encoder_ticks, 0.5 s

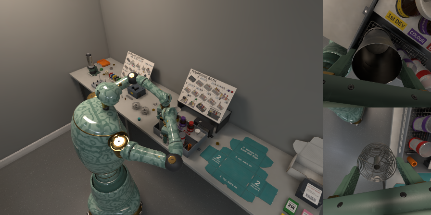R joints 112 60 -79 125 -120 129 82, 400 -250 1032, 0 0 -100, 87 49 0, 76. L joints 123 1 -113 79 142 -88 -50, 509 -31 959, 0 0 -100, 57 -82 0, 86. Torso joints 253. Base. Camera -70 -935 2008, 39 65 -65, 86 -52 0
3318,2730,1148,3474,679,3517,2980,76,3447,2061,763,2945,3667,1045,1482,86,253,0,0,2048

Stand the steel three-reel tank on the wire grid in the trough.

3318,2730,1149,3474,680,3517,2980,70,3424,2060,756,2951,3637,1066,1483,79,253,0,0,2048
